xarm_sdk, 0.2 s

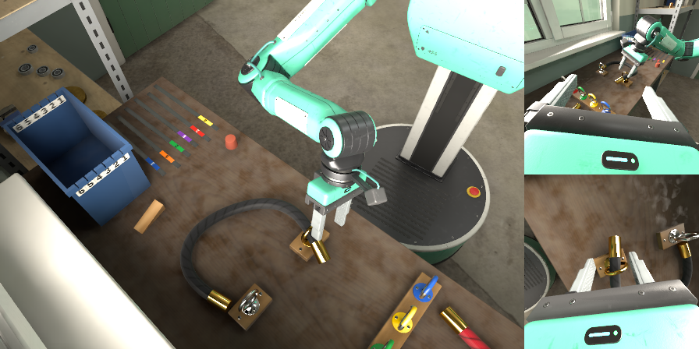R 618 -38 108, 34 15 -93, 93 -23 30, 56. L 483 276 275, 56 -81 -17, -82 -53 -20, 110. Camera 927 88 805, -39 -37 -84, -62 78 -6
right.set_servo_cartesian([618.4, -38.2, 107.6, 162.2, -12.5, 80.0])
right.set_gripper_position(435)
left.set_servo_cartesian([483.2, 276.0, 274.6, -129.4, -74.9, -106.8])
left.set_gripper_position(850)

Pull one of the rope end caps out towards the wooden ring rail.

right.set_servo_cartesian([624.8, -37.6, 95.7, 162.4, -13.1, 78.5])
right.set_gripper_position(412)
left.set_servo_cartesian([483.2, 276.0, 274.6, -129.2, -74.8, -106.9])
